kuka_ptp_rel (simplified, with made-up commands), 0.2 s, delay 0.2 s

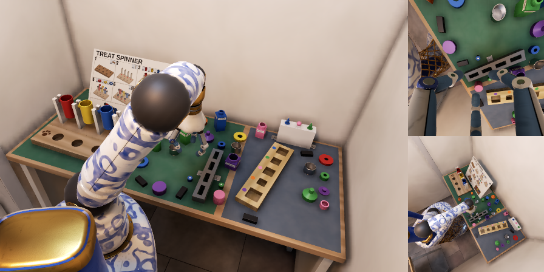R joints -60 -32 -91 123 -37 62 68, 293 -256 178, 1 0 -100, 18 -98 0, 54, tips 0 -35 147, 31 17 147, -30 17 146. Torso joints 529. Base. Camera -406 -178 838, 74 -13 -66, -13 -99 5

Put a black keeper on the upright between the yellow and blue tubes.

PTP_REL {A1 2.14, A2 -1.64, A3 -5.41, A4 -2.62, A5 -1.54, A6 -0.74, A7 0.22}
